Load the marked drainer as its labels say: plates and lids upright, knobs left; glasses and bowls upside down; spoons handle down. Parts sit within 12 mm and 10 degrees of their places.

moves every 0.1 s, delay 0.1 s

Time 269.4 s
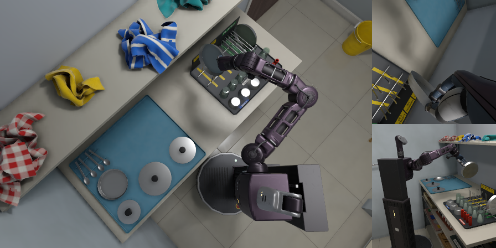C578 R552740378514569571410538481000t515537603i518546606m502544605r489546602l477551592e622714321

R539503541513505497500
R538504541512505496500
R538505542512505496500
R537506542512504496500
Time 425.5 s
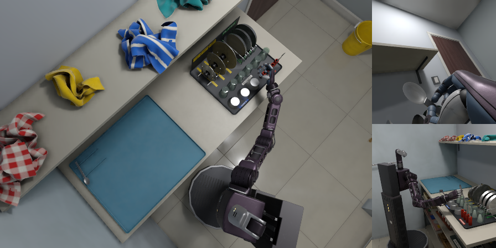C578 R607779390422500562550440563001t514528590i515548592m506536555r492533550l483532545e613814287

R526507515500506510500
R517505510499505507500
R508502505
hold
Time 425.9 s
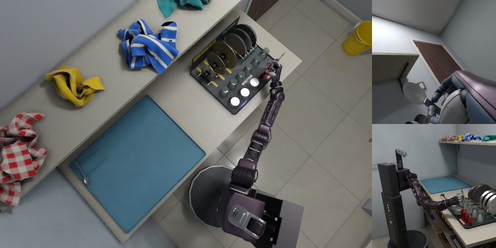C578 R618783397428489569564449558001t514528590i515548592m506536555r492533550l483532545e608811294

hold
hold
hold
hold
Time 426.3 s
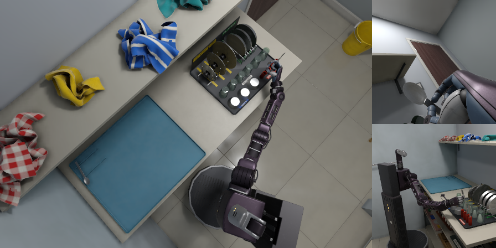C578 R619783397429489570565450558001t514528590i515548592m506536555r492533550l483532545e608810294

hold
R497499499
hold
hold
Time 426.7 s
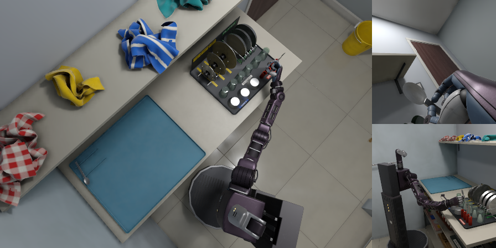C578 R619783397429489570565450558001t514528590i515548592m506536555r492533550l483532545e608810294

hold
R503503493499501500500
R508507489498501500500
R507510490498501500500
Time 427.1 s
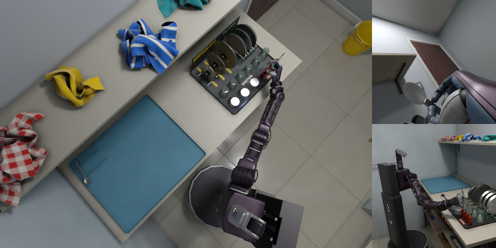C578 R619783397429489570565450558001t514528590i515548592m506536555r492533550l483532545e608811293

R502510495
R498510498
R498508499
R498504499498500502500
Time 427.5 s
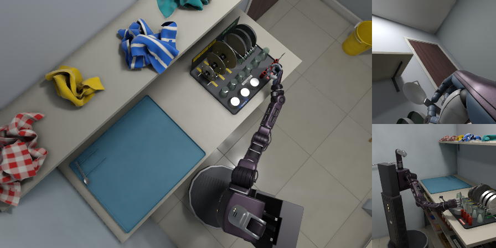C578 R622787394430490571566452558001t514528590i515548592m506536555r492533550l483532545e609814291

R499500499496500504500
R501497501493500507500
R505497504491500509500
R508497507489500511500
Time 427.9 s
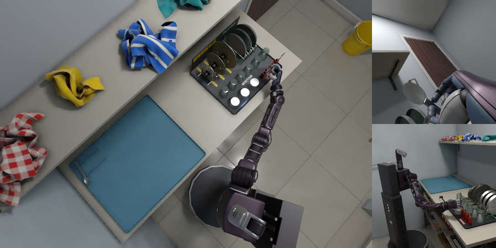C578 R622789395431490571568458560001t514528590i515548592m506536555r492533550l483532545e610814290

R510497508487500512500
R512499507487501513500
R512503506487501512500
R511509505488500510500e515479500
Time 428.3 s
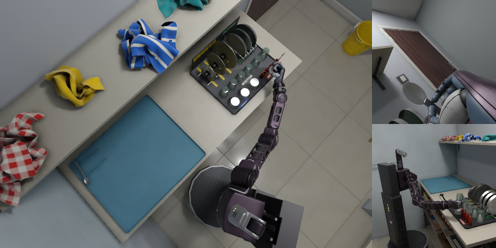C578 R626788398432491573573480565001t514528590i515548592m506536555r492533550l483532545e618807288

R509514505490500509500e509483503
R505518504493500506500e500492505
R501519503495500504500e494500507
R499518502497500501500
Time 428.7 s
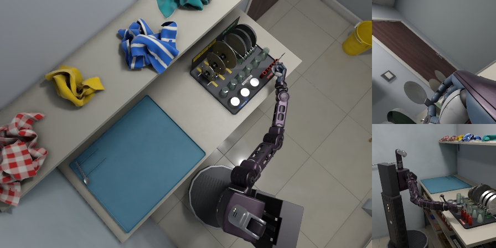C578 R630794400433493574574499567001t514528590i515548592m506536555r492533550l483532545e622801288

R498516501
R498510500
hold
hold
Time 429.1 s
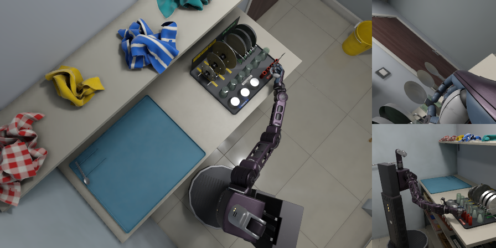C578 R630800401433494574574502567001t514528590i515548592m506536555r492533550l483532545e619803290

hold
Rt500501499i500499499
Rt500499500i500499500
Rt500498500i500502500
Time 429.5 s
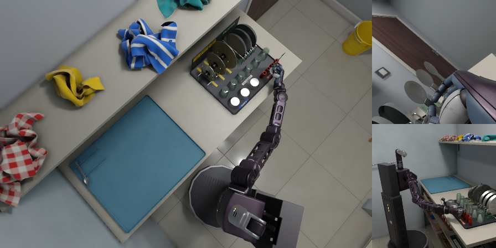C578 R630801401433494574574502567001t514528590i515548592m506536555r492533550l483532545e619803290

Rt500495500i499505500
Rt500497500i499507500m500500501r500500501l500500501
Rm500500504r500500502l500500502
Rm500500505
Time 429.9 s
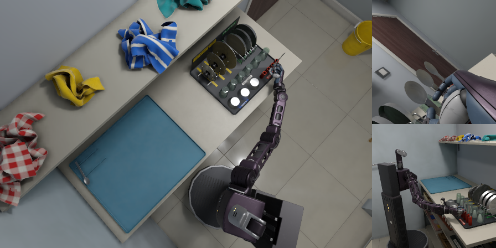C578 R630801401433494574574501567007t514525590i515553592m505536556r492533550l483532546e619803290

Rm500500505r500500502
Rl500500501
Rm500500502r500500502l500500501
R502499494l500500501
R509499485499500500500l500500501
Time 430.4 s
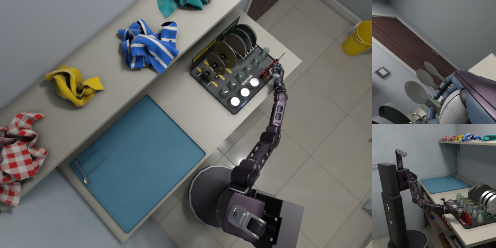C578 R630801401433494574574501567008t514525590i514555592m505536561r492533553l482532548e619803290

R516492477r499500502
R519477474500500499500
R510469476502497496500l500501501
R493471480504493491500
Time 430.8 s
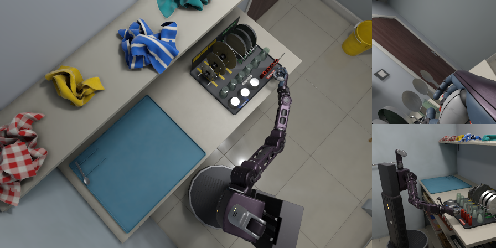C578 R636797394433495574574502567008t514524590i514555592m506536562r492533555l482532549e626802282

R478479485506490486500
R471485488507488484500
R470489489507488485500
R469490489507488485500
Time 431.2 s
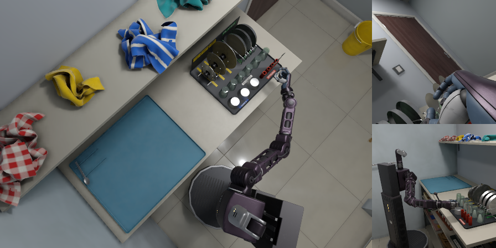C578 R632789388426501567567488573008t514525590i514555592m506536562r491533555l482533550e630801277

R467490489507488485500
R466490489507488485500
R466491489507488485500e500499501
R465492489507488484500
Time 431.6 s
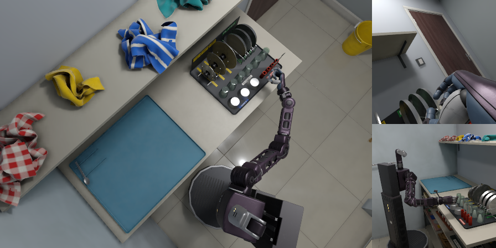C578 R618785383417513553547466582008t514525590i514555592m506536562r491533555l482533550e630803277

R464492488507488484500
R462493488508488485500
R461494488508488485500
R460495488507488485500
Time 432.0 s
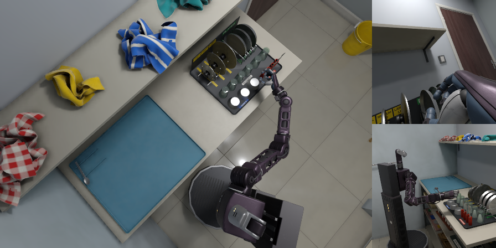C578 R606783379413525543527452583008t514525590i514555592m506536562r491533555l482533550e630802277

R458495488507488484500
R457496488507488485500
R455497488507488485500
R454498487507488485500
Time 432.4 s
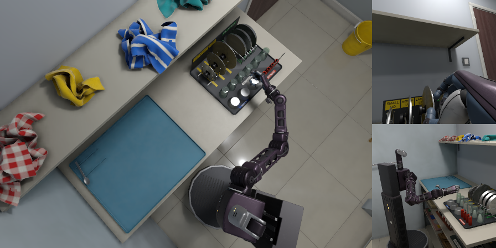C578 R588781373414541531499439579008t514525590i514555592m506536562r491533555l482533550e629801279

R453498487507488485500
R451499487507487485500
R450500488507488485500
R449501488508488485500
